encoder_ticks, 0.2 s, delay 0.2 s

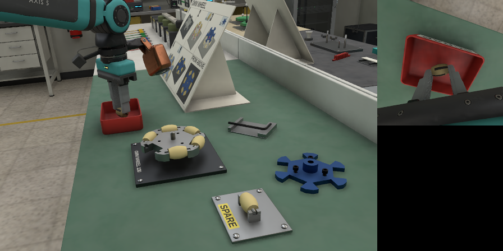R joints -25 12 92 0 76 14, 707 297 895, 0 0 -100, -18 98 0, 32. Camera 441 -515 1194, 45 80 -40, 85 -52 -6
1767,2182,3099,2047,2910,2209,32

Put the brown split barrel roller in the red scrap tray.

1767,2184,3111,2046,2896,2209,26
